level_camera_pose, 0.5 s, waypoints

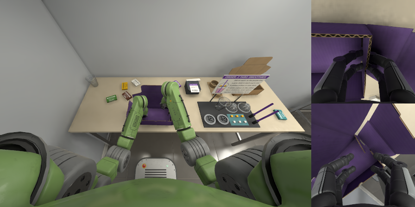R 90 659 382, 6 99 11, 73 3 -69, 45, tips 18 -29 147, 18 32 146, -18 27 147, -18 -28 147. L -109 759 386, -7 98 17, -100 -7 1, 0, tips 18 7 146, 18 -5 145, -18 -4 143, -18 8 146. Base. Head 0 57. Camera 787, 0 84 55, 100 0 0
R523665346506599511573503431045t500500500i500500500m500500500r500500500 L473690347493598517400493501000t500500500i500500500m500500500r500500500 B500500500 E500500

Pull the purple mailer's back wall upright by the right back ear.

R534655340498600501508501400071t500486500i500512500m500516500r500485500 L472693346493599515400493502000t501473482i500537473m500533478r500459472
